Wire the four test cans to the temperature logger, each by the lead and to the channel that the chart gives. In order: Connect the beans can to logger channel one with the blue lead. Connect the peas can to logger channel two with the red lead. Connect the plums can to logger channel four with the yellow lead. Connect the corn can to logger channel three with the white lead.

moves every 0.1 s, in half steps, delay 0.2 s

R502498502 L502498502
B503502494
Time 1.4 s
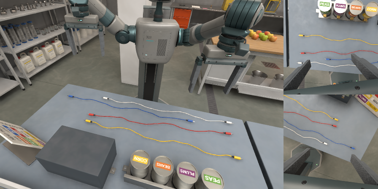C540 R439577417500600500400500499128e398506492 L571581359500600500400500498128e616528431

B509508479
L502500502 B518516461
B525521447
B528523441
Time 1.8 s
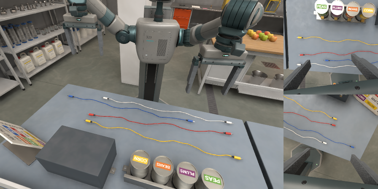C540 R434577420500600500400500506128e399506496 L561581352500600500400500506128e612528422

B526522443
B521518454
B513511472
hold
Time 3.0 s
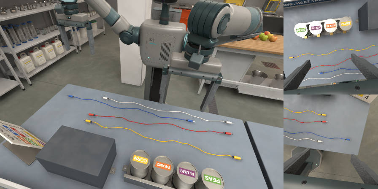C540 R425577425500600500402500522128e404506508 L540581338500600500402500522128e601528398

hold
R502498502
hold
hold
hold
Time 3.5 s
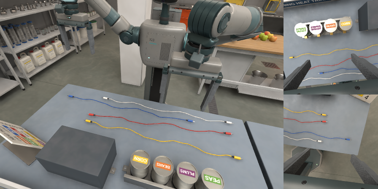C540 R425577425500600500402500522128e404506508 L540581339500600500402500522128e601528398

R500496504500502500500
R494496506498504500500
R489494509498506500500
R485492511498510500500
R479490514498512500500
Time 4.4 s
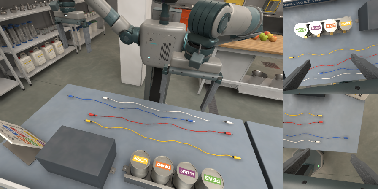C540 R419575429500600497406501534128e402507514 L540581339500600500402500522128e601528398

R460488529494524498500e495508538
R456488531494526498500
R453488536494528498500
R453490540494530496500
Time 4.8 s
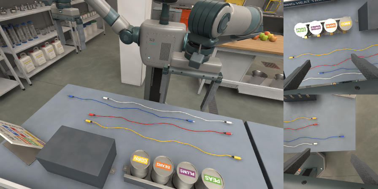C540 R413573433501600494411504545128e400509522 L540581339500600500402500522128e601528398

R451492542494532496500
R451496544494534494500
R449500546494534494500
R451504546493536492500
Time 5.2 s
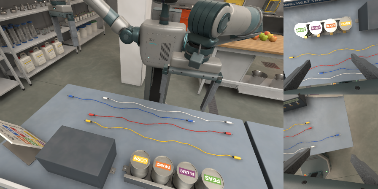C540 R404572439502599489421508561128e397514532 L540581339500600500402500522128e601528398

R451506546493536492500
R453510546493536490500
R455514545493536488500
R459520545495538486500
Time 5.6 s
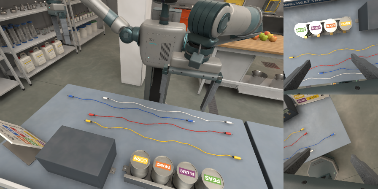C540 R395574447505599484437515576128e394521542 L540581339500600500402500522128e601528397

R461526541495538486500e481554544
R465530539497536486500e479558538
R468534532497534484500e476566534
R472538528497534484500e478568528
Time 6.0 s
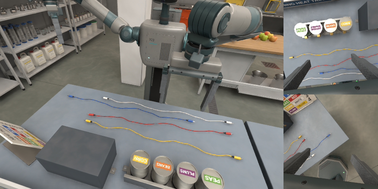C540 R386579455510597479459524588128e390531551 L540581339500600500402500522128e601528397

R478540524497534482500e478572522
R481542517499532482500e477572516
R487544511499530482500e475574508
R492544505501528482500e474574500
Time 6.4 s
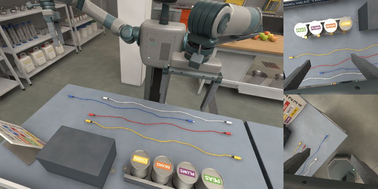C540 R382585458515596475478528593128e387544556 L540581339500600500402500522128e601528397

R496544498501528482500e473576492
R501544492503526482500e475572486
R505542484503524482500e474570478
R508540479505522484500e476564474
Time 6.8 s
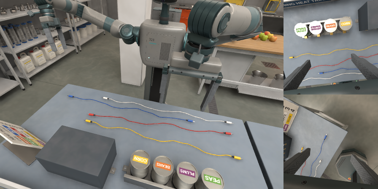C540 R381593458522593472498530596128e383557556 L540581339500600500402500522128e601528397

R512536473505520484500e475564466
R516534469505520486500e477560462
R517530465505518488500e476558452
R519526462507516489500e478548449
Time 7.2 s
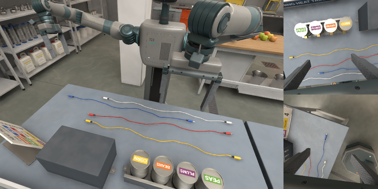C540 R382601453527592471513526596128e379567552 L540581339500600500402500522128e601528397

R521520460507516489500e480540445
R525514458507514491500e482530445
R525510458508514493500e484524445
R525506456508512495500e486520441
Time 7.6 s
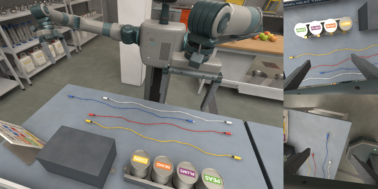C540 R386605445531591472525520595128e376574544 L540581339500600500402500522128e601528397

R525504458508512497500
R523502460508510499500
R521498462508508503500e491506438
R520494466508504505500e492496440 Le496498498
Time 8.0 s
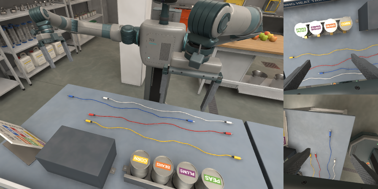C540 R389606439531592475531515594128e374577534 L540581339500600500402500522128e601528398

R518492469511502507500e496490440
R514490473511500509500e496484440 Le494502500
R510486473511500511500e498482440
R506486479511498513500e500476446
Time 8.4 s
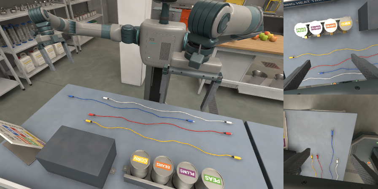C540 R392606433527594480533511594128e373576524 L540581339500600500402500522128e601527398

R503484484511496513500e500476450
R501482488511496515500e502470452
R499480492511496515500
R498480494509496515500
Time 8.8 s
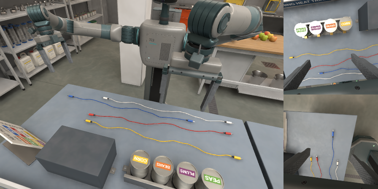C540 R392603429520597487530507595128e373572516 L540581339500600500402500522128e601527398

R496478494509494513500e503474466
R494478496509496513500e505468464
R494478498509496513500e506468467
R496480500509496513500e506474469
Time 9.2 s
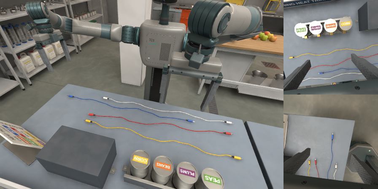C540 R391600428511599494527503596128e373568510 L540581339500600500402500522128e601527398

R496480500507498512500e506474473
R496480500507498512500
R496482500505498510500
R498484502505498508500
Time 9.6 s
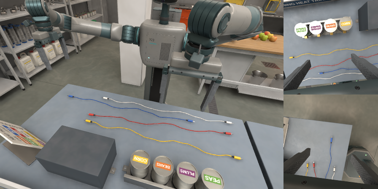C540 R390597428505600498525501597128e374563507 L540581339500600500402500522128e601527398

R498488502502500506500
R500490502502500504500
R500494502
hold
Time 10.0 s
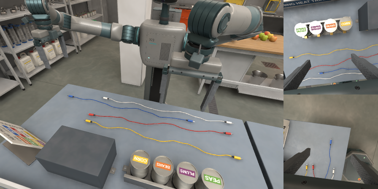C540 R389595428501600500525500597128e375562505 L540581339500600500402500522128e601527398

hold
hold
hold
R504496502
R506494504
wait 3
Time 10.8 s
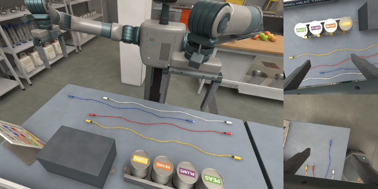C540 R390595428500600500525500597128e375562504 L540581339500600500402500522128e601527398

R502506502500500500483 L513514515500488500460
R502516502500500500464 L524530526500474500460
R502526502 L535544540500462500460
R504528502500500502480 L539548543500458500460
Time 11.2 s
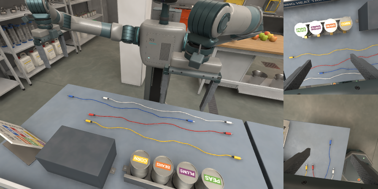C540 R390596428501600500525500597093e375562505 L542583340500600500401500516088e604527398

R502530502e498506506 L539550545500456502460
R502534502498500500481 L539552545500454502477
R502538502 L540552547500454502500
R502540502498500500483 L540552547500454500500
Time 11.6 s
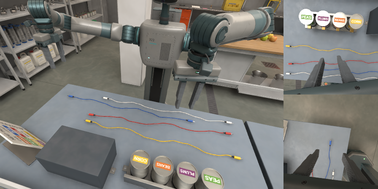C540 R390601428500600501525500597058e374564506 L547591347500600500400500493027e616527400

R502544502 L540552547502454500500
R502548502500500500491 L539552545502454500500
R502550502 L539554545502454500500
R504552502 L539552545500454500500e543500515
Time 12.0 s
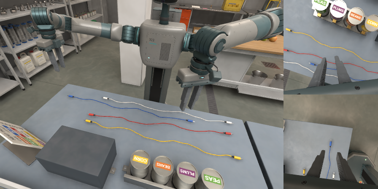C540 R390608428500600500525500597028e374567508 L554601354500600500406500466026e626528402

R504552502 L539552545500454500500e539500515
R502552502 L540552547500454500500e539500515
R502552502 L540552547500456502500e543512511
R502552502500500500497 L540554547500456502500e548532502
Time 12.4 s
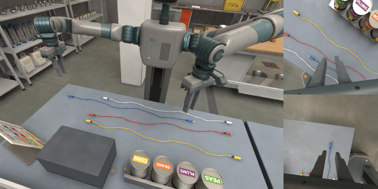C540 R390618428500600500525500597028e373570510 L560610362500600500419500441026e633528405

R502550500500500502497 L541554545500454500500
R502546500 L539554545502454500500
R502542502 L539552545502454500500e544536503
R502540502 L539552545500454500500e546542503
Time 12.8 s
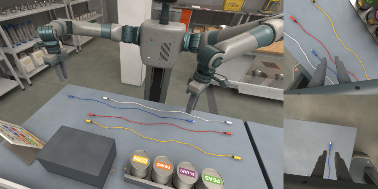C540 R390627428500600500525500597025e373572511 L566620370500600499438500421026e642532407

R502536502 L539552545500454500500e548546502
R504532502 L539554545500454500500e546552503
R502528502 L539552545500454500500e547546507
R502524502 L539552545500456500500
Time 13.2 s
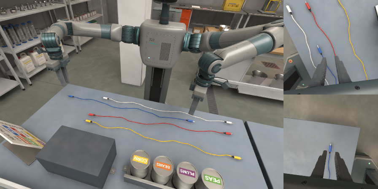C540 R390634428500600500525500597025e373574511 L573629378500600500462500407026e650539408

R502520500 L535546540500460500500e537540507
R500518502 L531540536500466500500e535546505
R500514502 L520526523500478500500
hold
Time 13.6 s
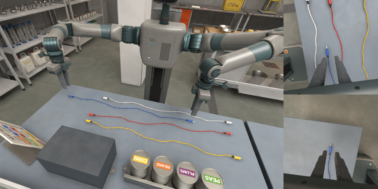C540 R390639428499600500525500597025e373575511 L579638385500600500487500401026e657546409

R502500502
hold
hold
hold
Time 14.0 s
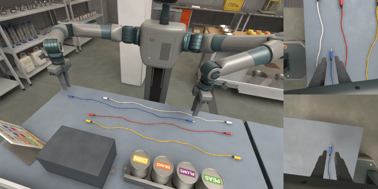C540 R390641428499600500525500597025e373575511 L581641387500600500494500400026e659548410

hold
L502498502
L504498502
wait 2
L502498502
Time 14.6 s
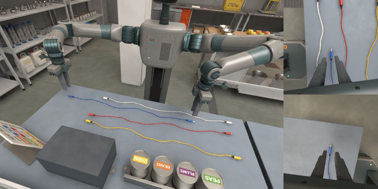C540 R390641428499600500525500597025e373575511 L581640387500600500494500400026e659548410

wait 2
R508514499500498500500 L496516502500510502500
R512534497500494498500 L492536501502520502500
R516558497 L492560501502526502500
R512570495498494498500 L494572500502522500500
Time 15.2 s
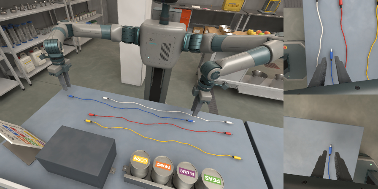C540 R391644428500600500523500597025e373576511 L580644387500600500487500401026e659550409

R508568497e501508490 L496570500500514500500
R506556502 L498558502
R504540502 L500542502
R502530502 L502530502
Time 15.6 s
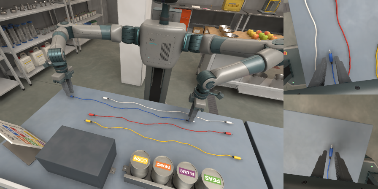C540 R392656427501600500521500598025e373578510 L579656387500600501479501402026e656556405

L502518502
R500508502
hold
R502502502500500500475 L502504502500500500474
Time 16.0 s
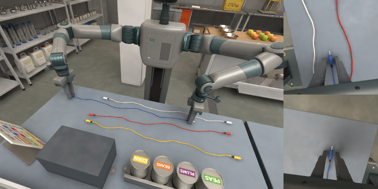C540 R392658427501600499521500598025e373578510 L579658387500600500479500402026e656558404

hold
hold
hold
hold
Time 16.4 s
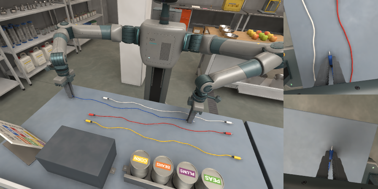C540 R392658428501600500521500598010e373578510 L579658387500600500479500402010e656558404

hold
R500478498500494502500 L500482500500508500500e498486502
R504450496500488502500 L500460500500516500500e503474508
R513420489500476500500 L498436496500528500500e499464510
R527406482500468500500 L494426494500536500500
R549416462500460500500 L485428485500542500500
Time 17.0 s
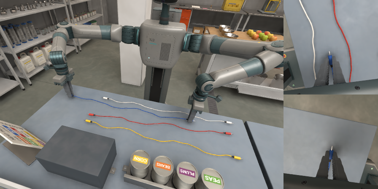C540 R393652426500600500515500599010e373577509 L579653386500600500471500404010e656555405

R570436441500456500500 L476436474500544500500
R587460425500456500500 L467450462502544500500
R594476419500456500500e524470390 L459462455500544500500
R596484419500456500500 L454474451500544500500
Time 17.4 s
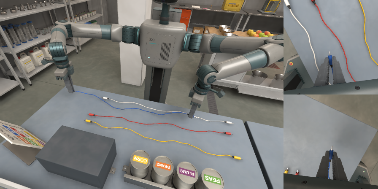C540 R403640418500600500490500599010e374572498 L575642382500600500448500415010e653550405

R596488419498454500500 L450480450498544500500e444494470
R596488419498454500500 L450486448500544502500e444498470
R596490419498454500500 L450488446500544502500
R596488417500456500500 L450490446498544502500
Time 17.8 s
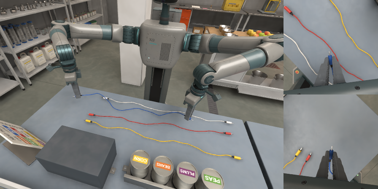C540 R419638403500600500463500593010e380568479 L567638373500600501427501432010e644549400

R596488419500456500500 L450490448498544500500
R596488419498456500500 L448490448498544500500
R596490419498454500500 L450488448498544500500
R596490419498454500500e573494400 L450488448498544500500
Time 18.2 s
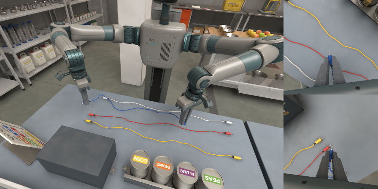C540 R436636389500600501440499580010e390566460 L558637363500600501411501454010e634550395

R596490419498454500500e579494402 L450488448498544500500
R596488419498456500500e583492408 L450488446498544500500
R596488419498456500500e589498409 L450490446500544502500
R594488419498456500500e594502413 L450492446500544502500
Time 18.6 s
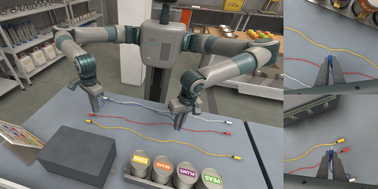C540 R453635374500600500420500560010e403565444 L549635354500600501402501479010e624552391

R592492417498454500500e598504418 L452496445498544500500
R582504418498456500500e599510424 L458508445498546500500
R564520421498460500500 L466520444498544500500
R535534435498470500500 L480534449498534500500
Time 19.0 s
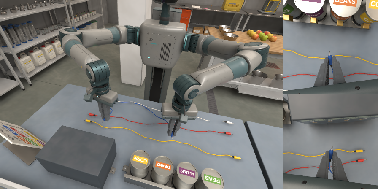C540 R469634360500600500407500536010e419565430 L541634344500600501400500505010e613555388

R511542453498482500500 L491538459498522500500
R496532474498492500500 L498528474498512500500
R495516490 L499512490
hold
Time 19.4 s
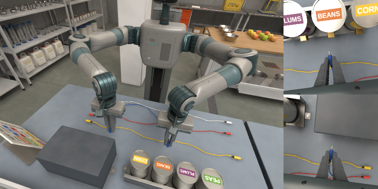C540 R473641350500600500403500523010e428569423 L538641336500600501402500522010e606561386

hold
hold
hold
hold
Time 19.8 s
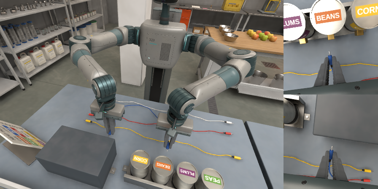C540 R473641350500600500403500523010e428570423 L538641335500600500403500523010e606561386

R498498502
L498496504
hold
hold
L500498502
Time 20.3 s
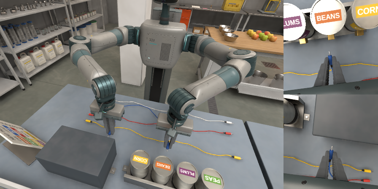C540 R472641350500600500403500523010e428570423 L538641335500600500403500523010e606561386

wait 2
R502506494 L494506494
R503514486 L485514485
R504520480 L480520479
R504518478 L480520477
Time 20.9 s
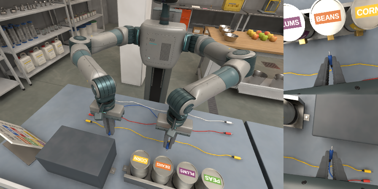C540 R473643348500600500403500523010e429571423 L536643334500600501403500523010e604562385

R501510480500500500500 L485512481
R499504484 L491504483
R497498484 L495498484
R497498484 L497498484498500500500
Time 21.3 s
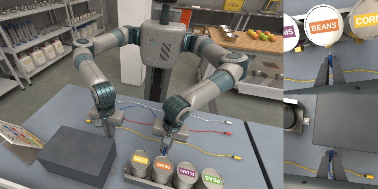C540 R473645345500600500403500523010e433573421 L534645330500600501403500523010e599565385

R495498482 L497498482
R495498480 L497498480
R495498480 L495498480
R494498478 L494500476
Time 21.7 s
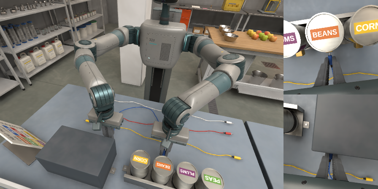C540 R472645342500600500403500523010e436574419 L533645327500600500403500523010e596566384

R494498476 L494500474
R494498474 L494500472
R494498476 L494500474496500502500
hold
